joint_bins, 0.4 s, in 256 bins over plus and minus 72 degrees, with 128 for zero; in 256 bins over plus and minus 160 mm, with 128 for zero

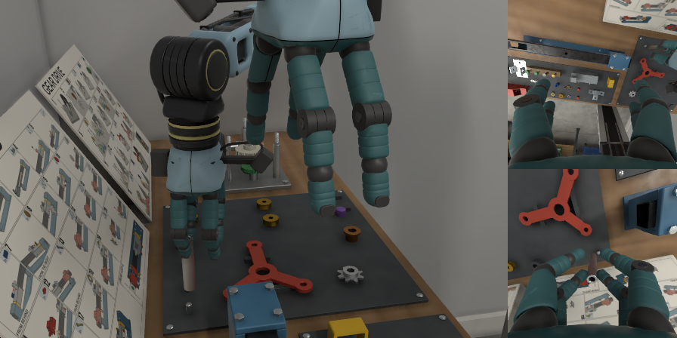R joints 53 10 -68 60 52 -83 -24, 530 -62 959, 1 0 -100, 36 93 0, 20, tips 18 -18 131, 19 19 131, -19 14 132, -19 -15 133. L joints 72 40 -70 98 -102 100 -35, 489 165 1156, 0 0 -100, 0 -100 0, 112, tips 19 66 131, 19 -66 131, -19 -66 131, -19 66 131. Torso joints 900. Base. Camera 627 473 1286, -28 -88 -39, -95 31 -2

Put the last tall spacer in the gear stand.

120 160 137 167 134 118 156 46 128 128 128 128 128 128 128 128 128 128 128 128 128 128 128 128 128 128 128 255 128 128 128 128 128 128 128 128 128 128 128 128 128 128 128 128
